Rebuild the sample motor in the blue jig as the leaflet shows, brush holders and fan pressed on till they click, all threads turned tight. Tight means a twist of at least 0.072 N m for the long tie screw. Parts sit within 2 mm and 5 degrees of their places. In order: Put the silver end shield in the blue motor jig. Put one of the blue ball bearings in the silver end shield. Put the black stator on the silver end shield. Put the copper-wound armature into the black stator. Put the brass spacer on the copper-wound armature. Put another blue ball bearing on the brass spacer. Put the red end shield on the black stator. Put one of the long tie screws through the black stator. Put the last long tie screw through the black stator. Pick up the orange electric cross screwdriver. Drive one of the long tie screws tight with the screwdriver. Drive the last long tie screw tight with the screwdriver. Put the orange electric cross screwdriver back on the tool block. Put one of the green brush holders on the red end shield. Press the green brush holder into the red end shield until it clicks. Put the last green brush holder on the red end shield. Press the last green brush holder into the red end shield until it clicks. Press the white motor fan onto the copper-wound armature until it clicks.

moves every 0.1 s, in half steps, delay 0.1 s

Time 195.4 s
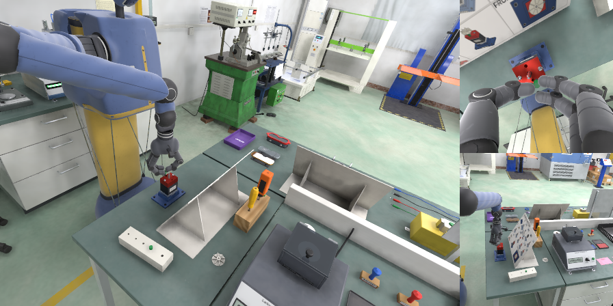C534 R456672450499600500411499455002t500486658i515512661m485509659e372547397

hold
hold
R504500508
R507502513497500501500i500495497m500499500
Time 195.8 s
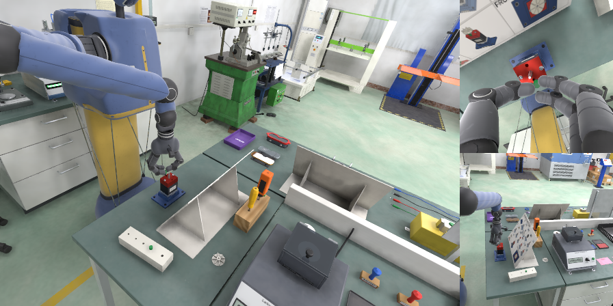C534 R457673450500600500411499455002t500486658i515512661m485509659e372547397

R507502513
R502502507
R499500502
R497500501
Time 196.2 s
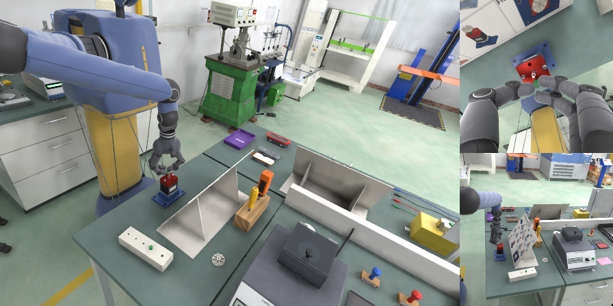C534 R457674451499600499411498455002t500486659i515512661m485508659e375548398

R499502502
R501504503
R501502503
hold
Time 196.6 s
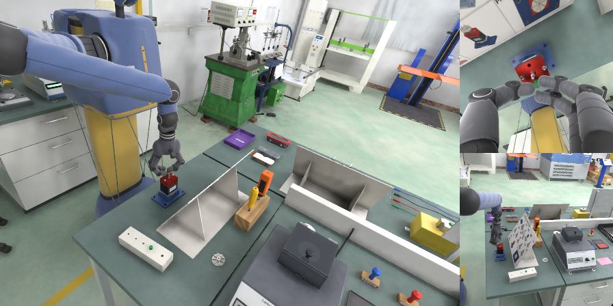C534 R457675451499600499411498455002t500486659i515512661m485508659e375548398

hold
hold
hold
R499500504
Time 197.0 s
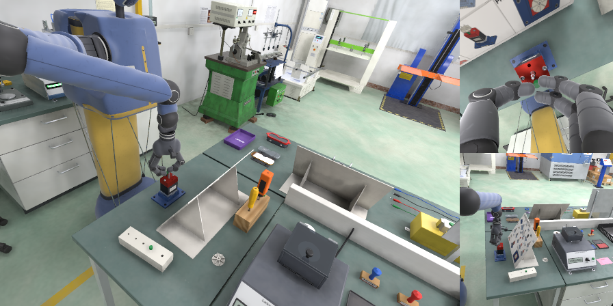C534 R457675451499600499411498455002t500486659i515512661m485508659e375548398

R499504504
R499506504
R499506502e498502499
R499506502
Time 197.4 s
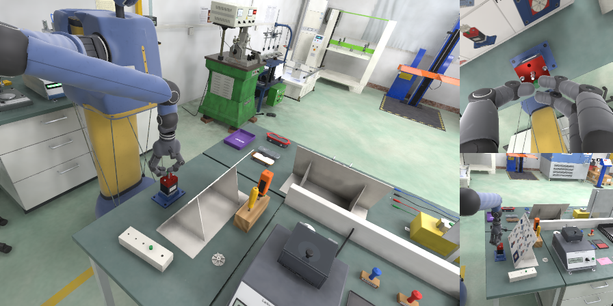C534 R457676451499600499411498455002t500486658i515512660m485508659e375548398

R499506504
R499504504
R499506504
hold
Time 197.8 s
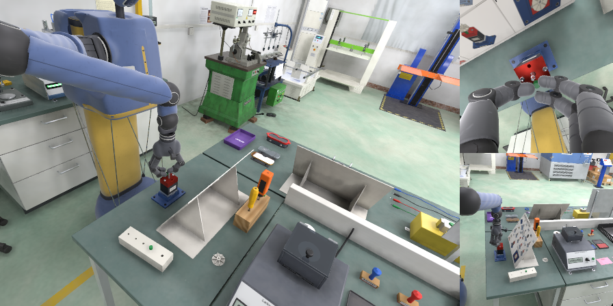C534 R457676451499600499411499455002t500486658i515512660m485508659e376548398

hold
hold
Rt500501500i500498499
R497500503t500499500i500499500
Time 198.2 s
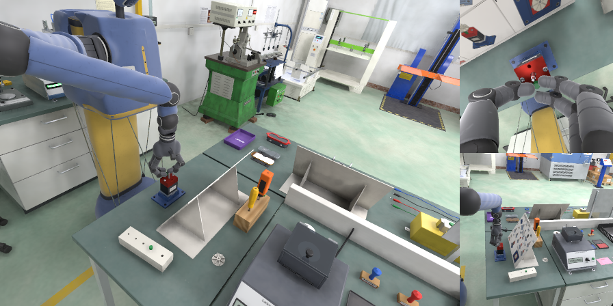C534 R457676451499600499411499455002t500486658i515512660m485508659e376549398

Rt500498500i500501500m500502500
Rt500497500i500503500m500503500
Rt500496500i500505500m500505500
Rt500493500i500507500m500510500
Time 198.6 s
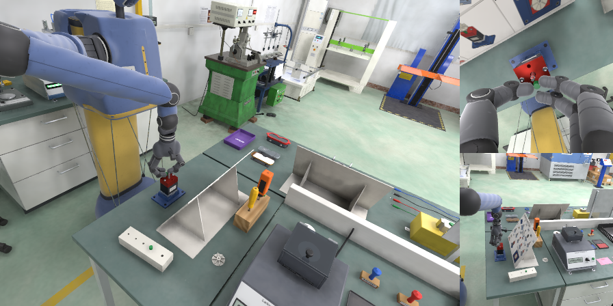C534 R457677451499600499411498455007t500483658i515515660m485510659e376549398

Rt500496501m500509501
hold
hold
hold
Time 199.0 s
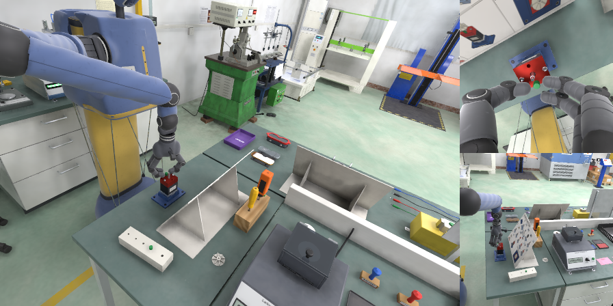C534 R457677451499600499411498455018t500479659i515520660m485519660e375549398

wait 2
R501478503501500498500
R499460502503500497500
R492464498
R484482491
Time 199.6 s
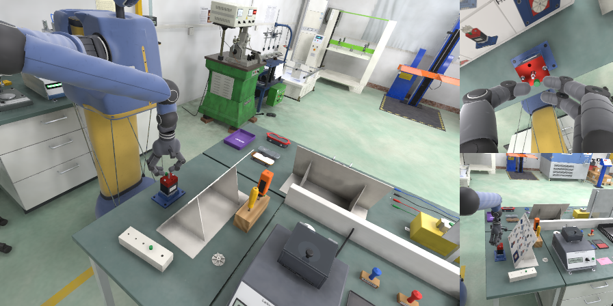C534 R457672451500600500411500455018t500479659i515520660m485519660e371547397

R483496486
R485502487
R489508495
R494510500
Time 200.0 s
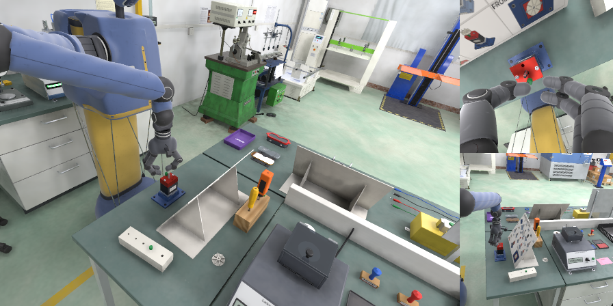C534 R454672448500600500411500455018t500479659i515520660m485519660e367548396

R499512504
R501512503
R499512502e503506499
R499510502
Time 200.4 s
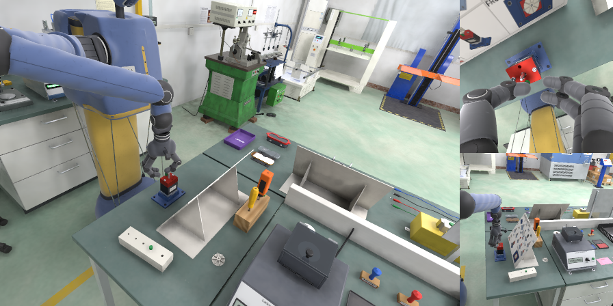C534 R454674448500600500411500455018t500480658i515520660m485519660e368549396

R497512503
R497516503
R497518501t500498503
R497516501t500497504
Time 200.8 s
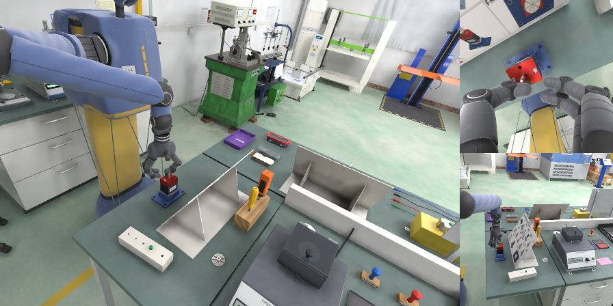C534 R454676448501600500411501455017t500481656i515520660m485519660e368550396

R496510501
R496510501t500496505
Rt500496506
Rt500496506
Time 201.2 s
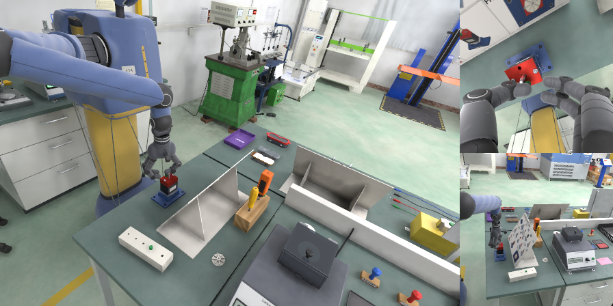C534 R454677448501600501411502455017t500481656i515520660m485519660e368550396

Rt500495507
hold
R497506501t500494507
R497480501t500494507
R497454495497502501500
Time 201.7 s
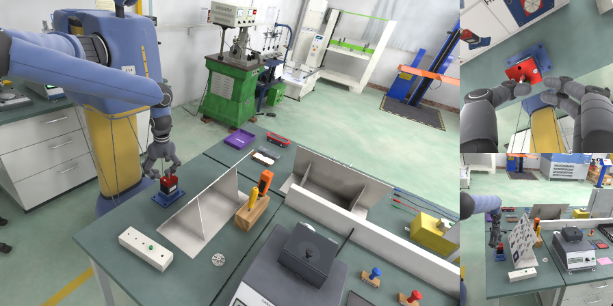C534 R454675448501600501411501455019t500478661i515520660m485519660e367550396

R499454462490502497500t500497502e468478501
R501474425482500490500t500502497e451490495
R500496399478500485500t500504495e440506492
R499510391476500484500e437518488
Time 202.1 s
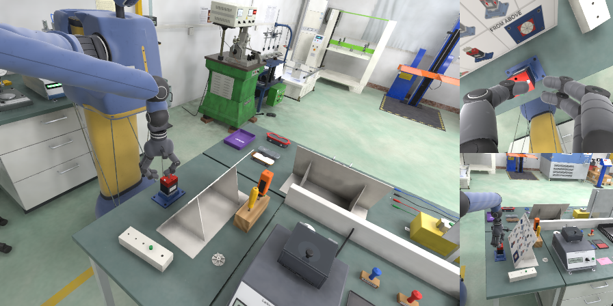C534 R454670434507599491410503456020t500477660i515520660m485519660e358547395

R499516389476500484500e437530487
R501518389476500482500e435534488
R501520389474500481500e435540488
R501522391474500481500e433560487
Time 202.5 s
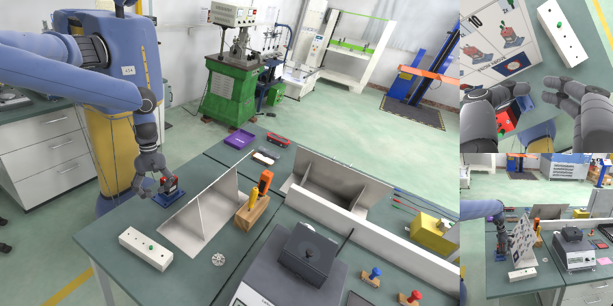C534 R454673412517596477411505455019t500479658i515520660m485519660e349551393

R501522391474500481500e426574487
R499522395476500482500e427564492
R499520410479500485500
R501514429483500488500
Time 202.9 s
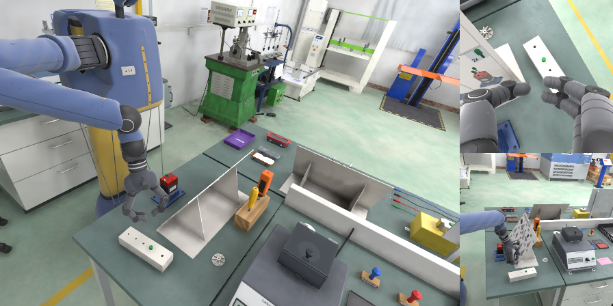C534 R455678387528588462412508454018t500479658i515520660m485519660e333564391

R502506461488500492500
R500500487
hold
hold
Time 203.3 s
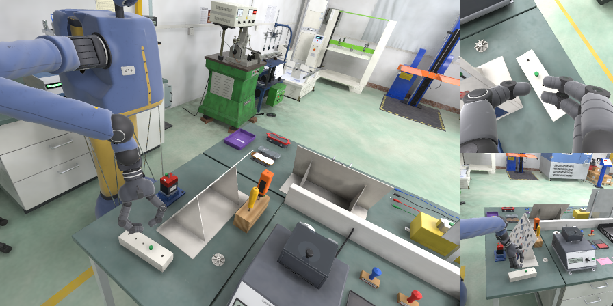C534 R455680382531585457412509453018t500479658i515520660m485519660e331566391

R476494518505500504500
R451490531512500508500
R433484540517500512500e450494507
R429484539521500515500
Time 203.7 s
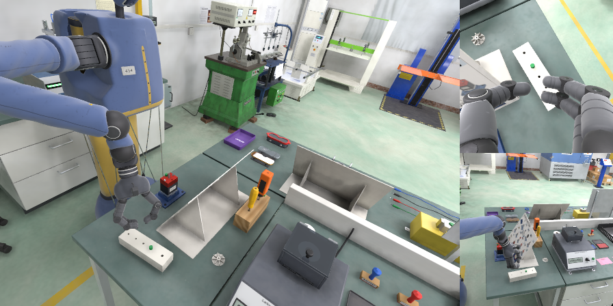C534 R448679386528588462412508454018t500479658i515520660m485519660e326567392

R463488511522500517500
R503498482523500520500
R547508458523500520500
R567516448524502518500
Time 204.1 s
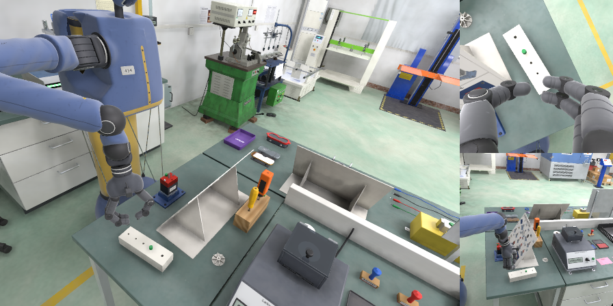C534 R445679385516596479411505454018t500479658i515520660m485519660e329563392

R574522446522502517500e619488495
R571530449522500517500
R559542460521500515500
R543556469517500514500
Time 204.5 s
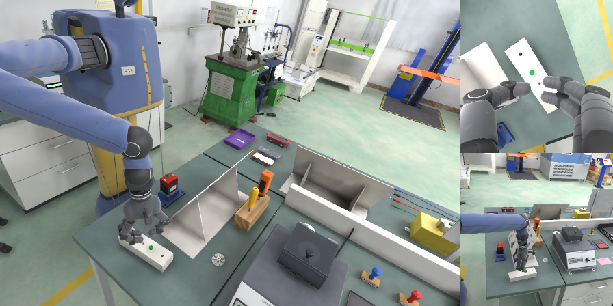C534 R458685375505600493411501455018t500479658i515520660m485519660e348562391

R520550483510500507500
R506534495
R497516503
R498502506498500499500
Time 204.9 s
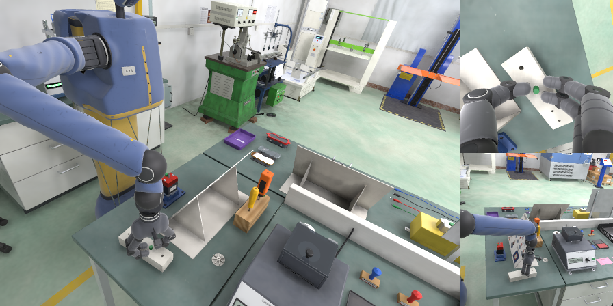C534 R462695372500600501410500456018t500479658i515520660m485519660e362567392

hold
R501496503
Rt500504500i500496500m500496500
Ri500495500m500495500
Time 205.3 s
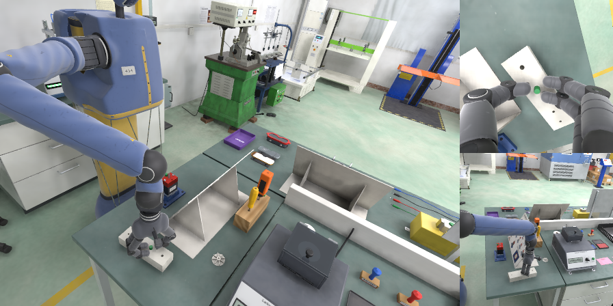C534 R462695372500600500410500455018t500479658i515520660m485519660e363567392

R500498500498500499500t500504500m500495500
Rt500504500i500495500m500495500
Ri500495500m500495500
R499496504t500503500i500495500m500501500
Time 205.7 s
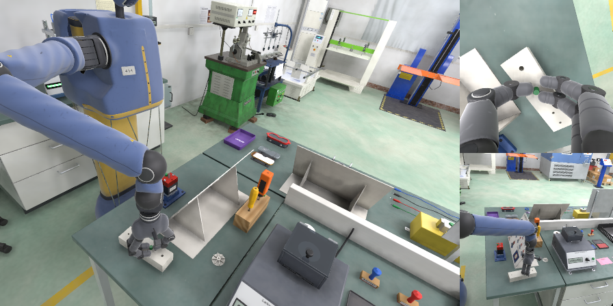C534 R462695372500600499410500455006t500485659i515513660m485513660e363567392

Rt500504500i500495500m500501500
Rt500499500i500495500
Rt500500499i500500499m500497499
Ri500501499m500496498
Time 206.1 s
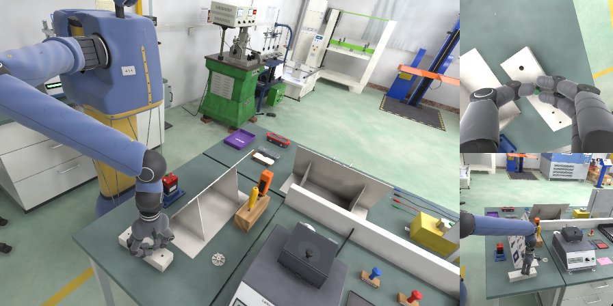C534 R462695372500600499410500455003t500486659i515508660m485514660e363567392

Rt500502499i500501500m500496499
hold
hold
hold
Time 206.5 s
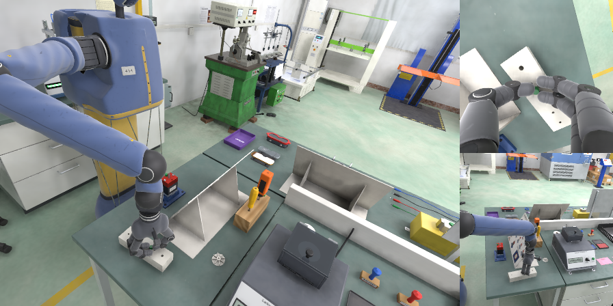C534 R462695372500600499410500455003t500486658i515509660m485513660e363567392

hold
R499478502
R497460503
R482446505
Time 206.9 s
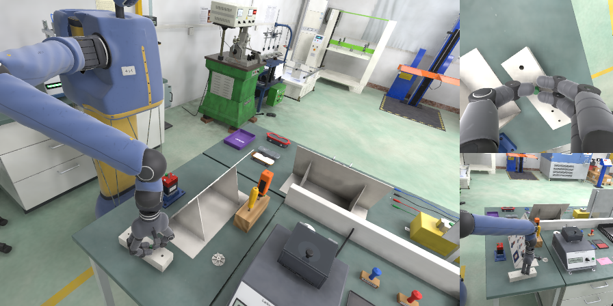C534 R462691372500600499410500455003t500486659i515509660m485513660e361566392

R463444510498498499500
R455436530491492495500e431472499
R455434555486484491500e418468501
R462434576484480491500
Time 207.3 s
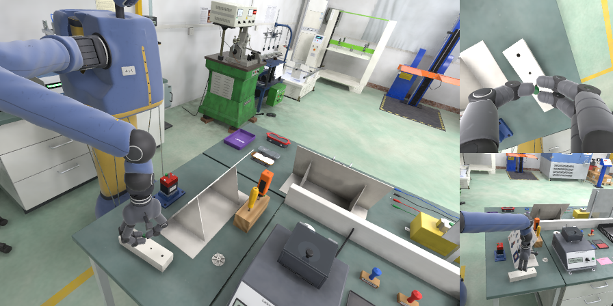C534 R454679377504600493413500450003t500486659i515509660m485513660e347559392

R471438587484480491500
R481446593484478491500
R488452597484476491500t500503499
R501460599492474498500
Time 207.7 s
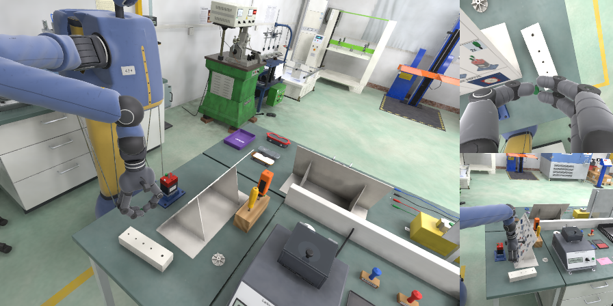C534 R449668395514597482422499437003t500486659i515509660m485513660e335556393

R513464600501472504500i500499499e526474504
R528472599507472511500m500496498e555468505
R535478597510472514500e572472506
R541484597512472514500e583474509
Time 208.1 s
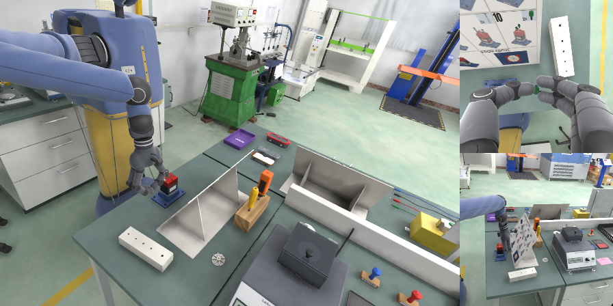C534 R454662416512598487437497423003t500486659i515508659m485513661e345550394

R543484597512472514500e587476510
R543488597512474514500e592478514
R542498595512474514500e590486514
R536524578509478511500e582504511
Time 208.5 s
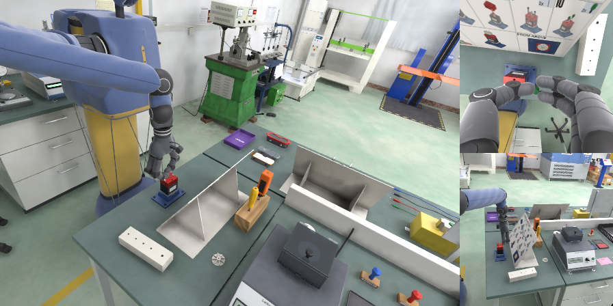C534 R461660433505600495451498413003t500486659i515508659m485513661e360545396

R526544556508484509500e567520506
R512554529505492504500
R503548511
R497528503t500502498
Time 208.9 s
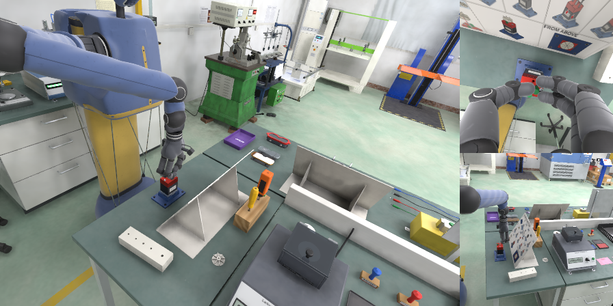C534 R466671443500600499460499408003t500486659i515508659m485513661e375548398

R499508502t500502499
hold
Rm500497499
R501498504
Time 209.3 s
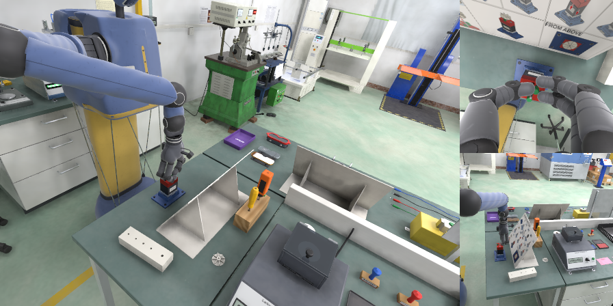C534 R466672443500600499460499408003t500486659i515508659m485513661e375549397

R503500509501500498500
R504500514501500496500
R503500511
R503500505
